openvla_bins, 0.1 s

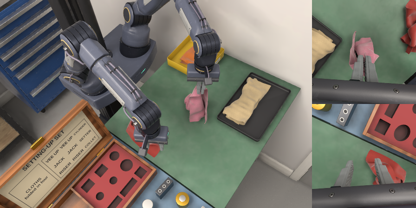R -5 153 1019, 10 55 83, -98 -7 17, 42. L 169 -52 1070, 3 61 79, -100 -3 6, 3. Camera 1091, -10 -55 -83

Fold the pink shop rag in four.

128 128 128 128 128 128 97 128 120 121 126 118 119 0
